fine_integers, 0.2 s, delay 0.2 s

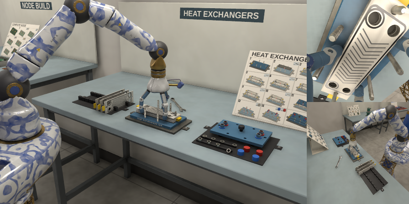R 384 -414 47, 1 0 -100, -92 39 -1, 97, tips 0 -35 147, 57 36 147, -57 36 146. Base. Camera -675 -660 496, 91 23 -35, 24 -97 -1
38409,-41409,4721,-17370,26114,-61,9669,0,-3490,14711,5657,3559,14652,-5699,3579,14631,0,0,0

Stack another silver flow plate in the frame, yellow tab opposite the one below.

38247,-41346,4663,-17373,26112,-53,10208,0,-3810,14734,5872,3661,14661,-5972,3718,14630,-2,-2,0
